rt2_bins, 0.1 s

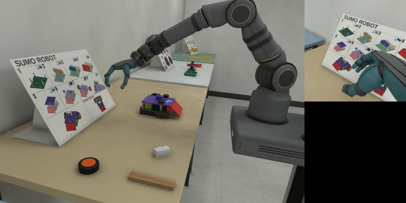R 608 151 172, 3 53 -85, 99 9 9, 42, tips 12 12 104, 18 67 105, 4 67 105. Base. Camera 263 868 378, 26 -91 -32, -96 -29 5

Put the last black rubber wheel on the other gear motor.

0 125 148 123 130 132 131 121 128 128 128 128 128 128 128 128 128 128 128 128
